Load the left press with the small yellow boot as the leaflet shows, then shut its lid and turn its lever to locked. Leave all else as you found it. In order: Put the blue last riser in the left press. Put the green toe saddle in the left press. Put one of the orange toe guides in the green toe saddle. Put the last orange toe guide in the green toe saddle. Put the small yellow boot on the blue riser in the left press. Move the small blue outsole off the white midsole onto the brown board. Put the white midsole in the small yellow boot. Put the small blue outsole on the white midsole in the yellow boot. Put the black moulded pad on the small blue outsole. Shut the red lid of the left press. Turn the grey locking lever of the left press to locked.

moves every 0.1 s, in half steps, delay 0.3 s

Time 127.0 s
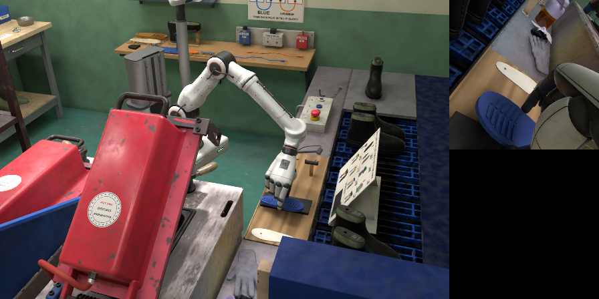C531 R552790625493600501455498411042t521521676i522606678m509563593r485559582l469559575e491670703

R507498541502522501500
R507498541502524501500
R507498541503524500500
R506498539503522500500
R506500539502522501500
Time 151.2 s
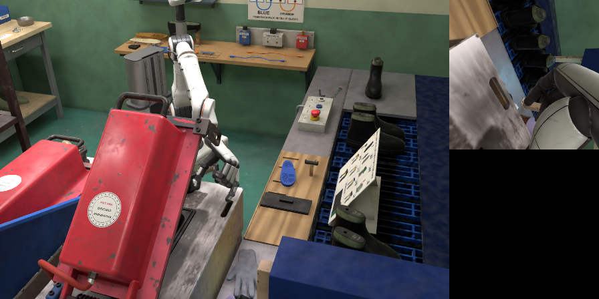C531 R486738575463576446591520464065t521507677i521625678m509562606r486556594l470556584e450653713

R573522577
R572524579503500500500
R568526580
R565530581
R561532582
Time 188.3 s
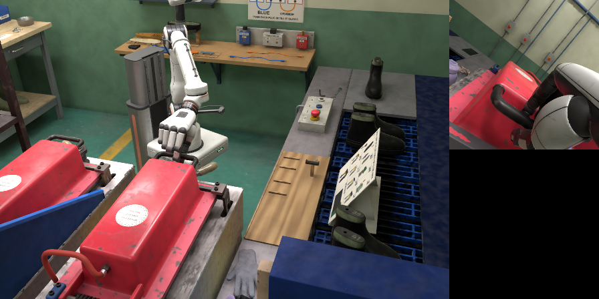C531 R454715587484586452472450418003t521549676i522584678m509563612r486558591l469556583e441651743

R502514504m500499495
R500514503501500498500m500498497
R500516503501500498500m500498498
R500516503m500498499
R502514504503500500500m500498499
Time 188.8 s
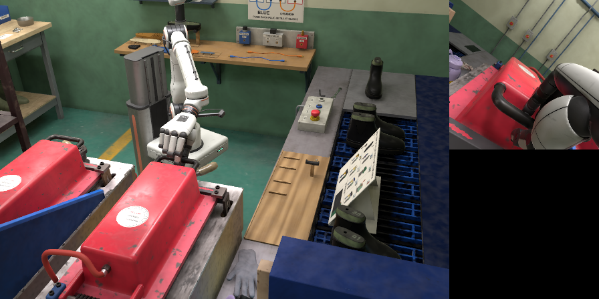C531 R454720588485587454472451417003t522549677i522583678m509564608r486557594l470556584e441651742

R502510501
R502510501
hold
hold
hold
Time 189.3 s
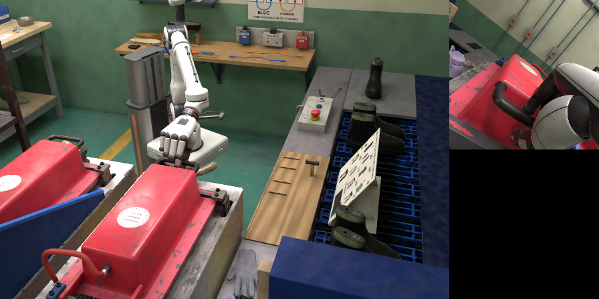C531 R455724589485588455472453416002t522549677i522583678m509562604r486557594l470556584e441651741

R500506500t500497500i500504500m500499502
R500504500t500492500i499509500
Rt500486500i499514500
Rt500484500i499516500m500499502
Rm500499502
hold
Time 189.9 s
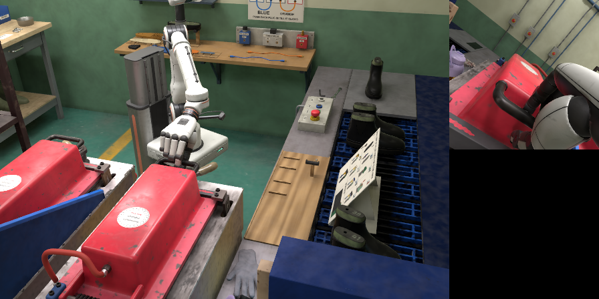C531 R455724589485588456472453416009t521544677i522588678m509561604r486557594l470556584e441651741

R500498500i499508501m500500502
R502488504i499509501m500500502
R504468511i499509501
R507448519m500501500
R515436529502498501500i499502500m500501499
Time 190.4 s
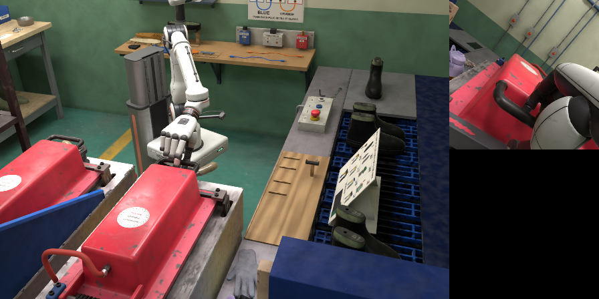C531 R455724590485588456472453416028t521531676i522598678m509561606r486557594l470556584e441651742

R526432534505494504500i500497500
R540448530512486508500
R553470525519478511500
R555488522522474514500
R551496523524472513500
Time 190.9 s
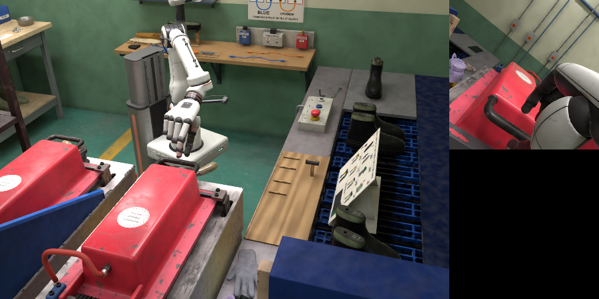C531 R459709596485589457475454415032t521530677i521605678m509562606r486557594l470556584e438652750

R544508528523470510500
R536520532522472508500
R531530532520472507500
R526538531522472508500
R521544531522472508500
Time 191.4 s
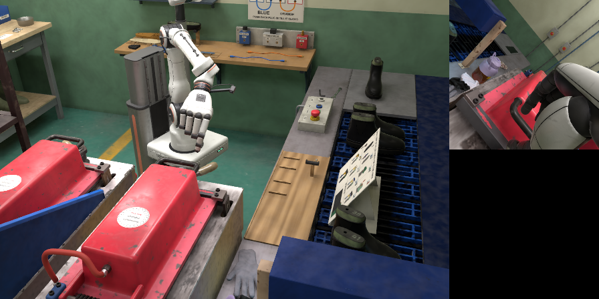C531 R472708604482594471503471404031t521530677i521603678m509562606r486557594l470556584e437652750

R516550533522472508500
R512554535523472507500
R512556535522472506500
R511558533519470506500
R508556531517472504500
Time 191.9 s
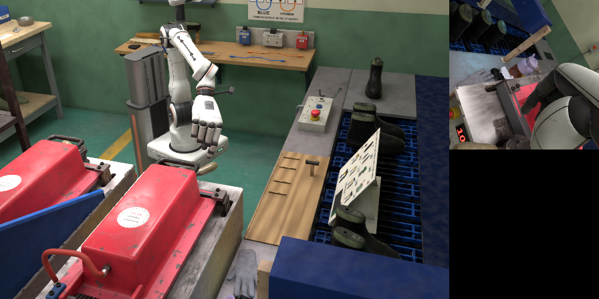C531 R478720614479596484529490405031t521530677i521603678m509562606r486557594l470556584e437652749

R504556522513482503500
R502558513509490502500
R500556506
R500548500
R500536500
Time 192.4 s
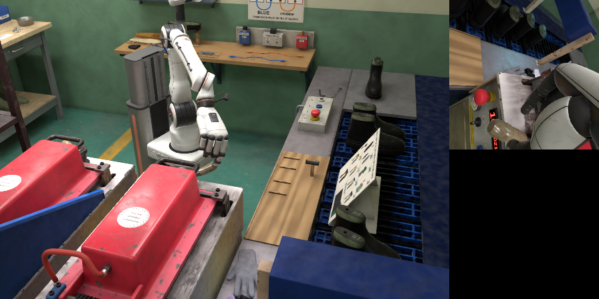C531 R480735622476597493550506414031t521530677i521603678m509562606r486557594l470556584e438652748

R500524500
R499510502
hold
hold
R500500500
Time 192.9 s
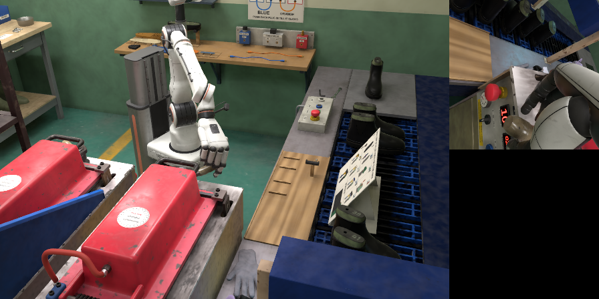C531 R480746622476597494551507414031t521530677i521603678m509562606r486557594l470556584e439651745

Rt500502500i500495499
R497500503500498500500i500496499
R495500506500494500500t501506499i501492499m500500498r500500498l500500499
R488500511503488500500t500503500i500498500m499500500r500500501l500500501
R481500515504484501500t500504500i500497500m500500499r500500499l500499500
R474500520504480501500t499499501i499501501m500500501r500500501l500500501
R472500523506476500500t500502500i500497500
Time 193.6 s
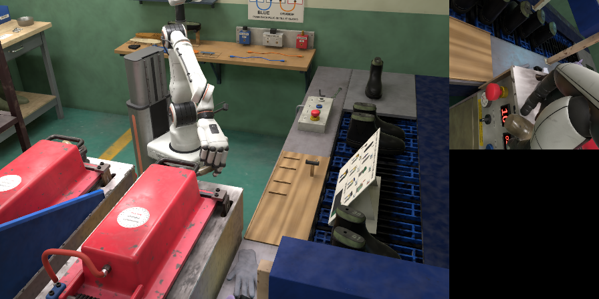C531 R480746622476597493553507415026t522533676i522599678m509562605r486557593l470556584e439652746

R466500524508472499500t500499500i500498500
R463502521507472501500i500496499
R461500517507472501500i500496499
R460500515507472501500i500494499
R458498511507472501500
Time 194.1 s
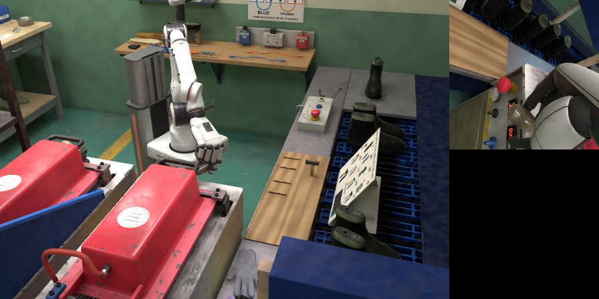C531 R473746628477597493569511428024t522536677i522601679m509562605r486557594l469556585e440652750

R455498509507474501500i500493499
R456498504507474501500i500493498
R456498502509472502500i500492498
R456498499509472502500
R456498496507474501500
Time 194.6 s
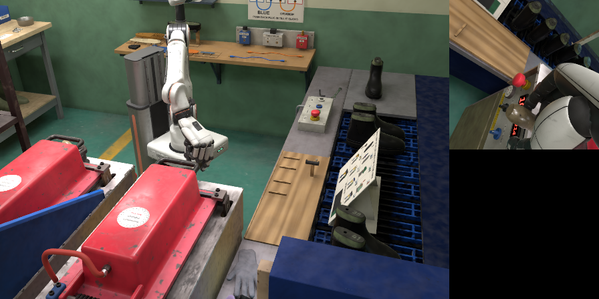C531 R463746631479597491585514450025t522535676i522601679m509562605r486557594l469556585e444652749

R454498492507474501500i500493499
R455498490507472504500
R457498486507472504500i499493499
R459498483506472502500
R459498480506474502500
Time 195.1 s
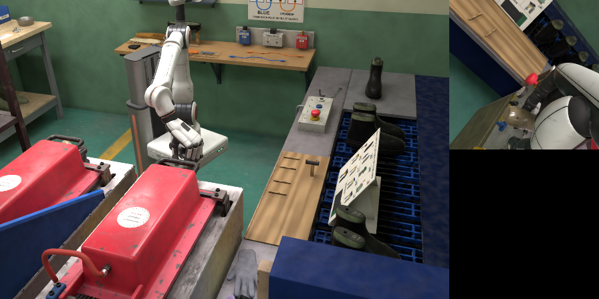C531 R453746631482598491596516475024t522535676i522599678m509562605r486557594l469556585e445651739

R462498477506474502500
R467498477506476502500
R472498478506480502500
R476498479505486504500
R480498480503488503500
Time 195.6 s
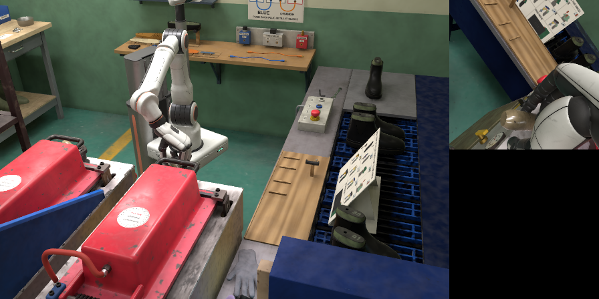C531 R444746628483598491599517499024t522535676i521597678m509561605r486557594l469556585e442651725

R483498483502490501500
R483496486502492501500
R486496488500494503500i501493499
R486496488500496503500
R489496491
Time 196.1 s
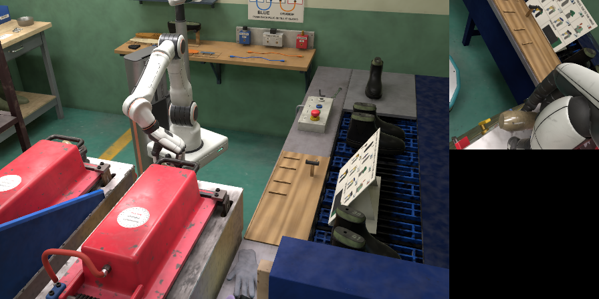C531 R438746622484598492597517518024t522535676i521599678m509562605r486557594l469556585e439653714

Ri501487498
Ri500486498
Ri500485497
Rt500496500i500488497
R496492499499504502500t500490500i500494497
R502486504497508500500t500485500i500501498
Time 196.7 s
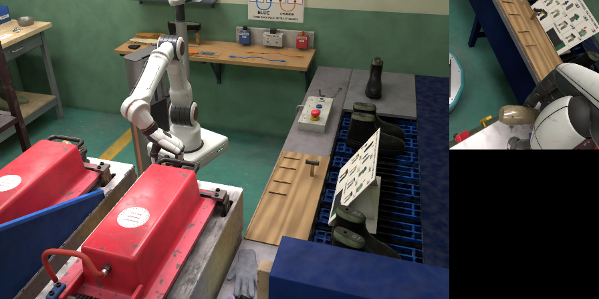C531 R436746621484598492596518522027t522535676i522604679m509562605r486557594l469556585e439653712

R509468511497512500500t500485500i499507499
R514444517497514500500i499508499
R512422516498512499500i500507500
R509408511498508499500i500506501
R508400507500506500500i501504501
